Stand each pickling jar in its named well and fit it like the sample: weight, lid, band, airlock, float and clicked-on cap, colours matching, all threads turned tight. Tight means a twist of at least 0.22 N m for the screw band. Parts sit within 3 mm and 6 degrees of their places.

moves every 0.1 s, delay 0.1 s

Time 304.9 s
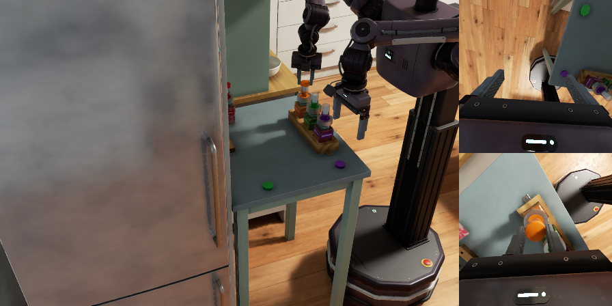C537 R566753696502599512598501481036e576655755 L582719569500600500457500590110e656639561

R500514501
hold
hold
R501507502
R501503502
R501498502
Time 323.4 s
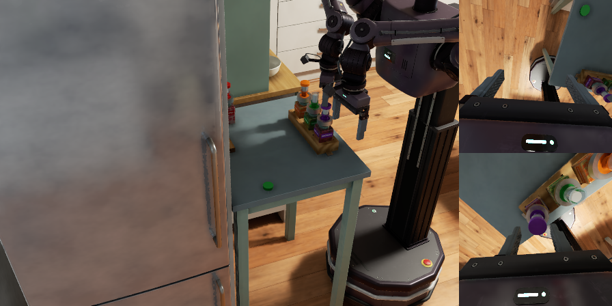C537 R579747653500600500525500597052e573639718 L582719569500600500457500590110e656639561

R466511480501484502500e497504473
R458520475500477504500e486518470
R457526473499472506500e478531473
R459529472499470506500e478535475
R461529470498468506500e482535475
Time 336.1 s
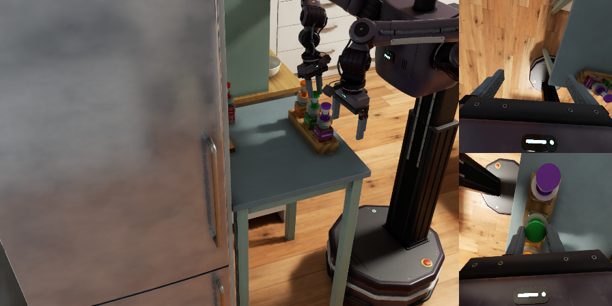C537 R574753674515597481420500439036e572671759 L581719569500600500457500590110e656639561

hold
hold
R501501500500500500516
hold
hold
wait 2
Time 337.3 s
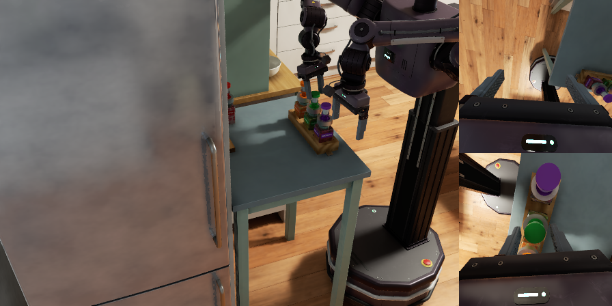C537 R574754674515597481420500439052e572671759 L581719569500600500457500590110e656639561

R499480499
R496485498
R484484494501500501500
R471480489502500502500e493481481
R459479484503500502500e489477471
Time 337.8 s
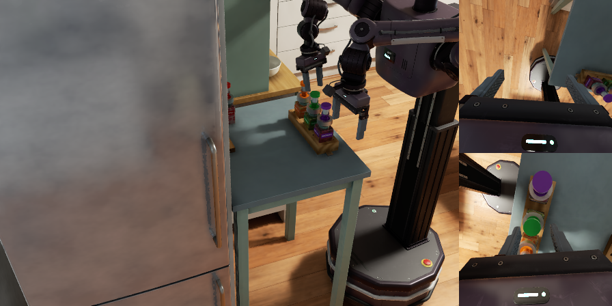C537 R570744673514597481420500440052e572668759 L582719569500600500457500590110e656639561

R453481482503500503500e488479465
R458486483503500502500
R467491487502500502500
R482496494
R495499499
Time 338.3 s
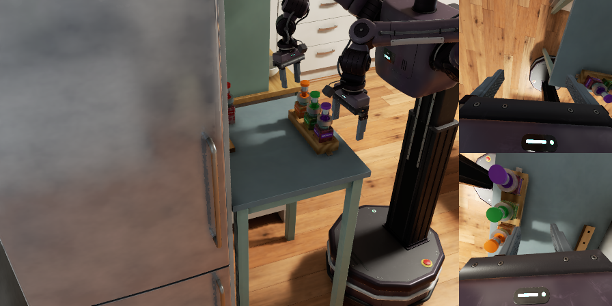C537 R549736665512598486420501439052e567658743 L581719569500600500457500590110e656639561

R500500501
hold
R501501500
hold
hold
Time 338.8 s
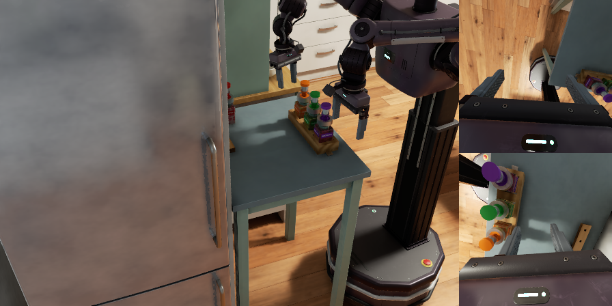C537 R546736664510599486420500440052e566658742 L582719569500600500457500590110e657639561

hold
hold
hold
hold
hold
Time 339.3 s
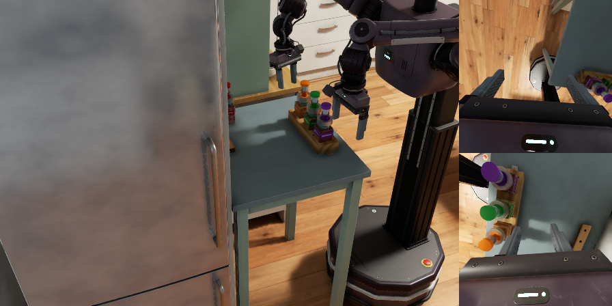C537 R546736664510599486420500440052e566658742 L581719569500600500457500590110e657639561

hold
hold
hold
hold
hold
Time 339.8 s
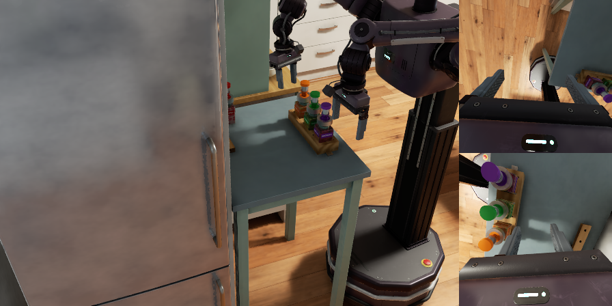C537 R546736664510599486420500440052e566658742 L581719569500600500457500590110e657639561

done
